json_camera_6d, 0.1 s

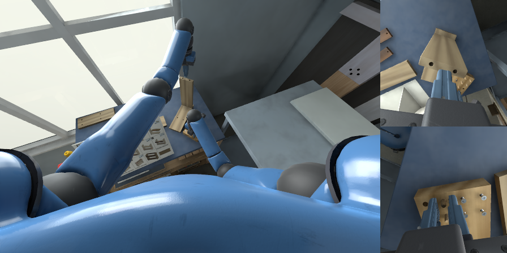R 20 53 849, 0 47 88, -85 -46 25, 16. L -23 -307 732, 0 47 88, 97 21 -11, 0. Base. Head -2 62. Camera 1677, 0 -47 -88
{"right": {"position": [0.020, 0.053, 0.849], "rotation": [-0.524, 0.754, -0.397, -0.852, -0.462, 0.248], "gripper": 0.016}, "left": {"position": [-0.023, -0.307, 0.732], "rotation": [0.239, -0.857, 0.456, 0.971, 0.211, -0.113], "gripper": 0.000}, "base": [0.000, 0.000, 0.000], "head": [-0.040, 1.082]}

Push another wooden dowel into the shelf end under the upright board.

{"right": {"position": [0.020, 0.052, 0.849], "rotation": [-0.524, 0.754, -0.397, -0.852, -0.461, 0.248], "gripper": 0.000}, "left": {"position": [-0.023, -0.307, 0.732], "rotation": [0.239, -0.857, 0.456, 0.971, 0.211, -0.113], "gripper": 0.000}, "base": [0.000, 0.000, 0.000], "head": [-0.039, 1.082]}
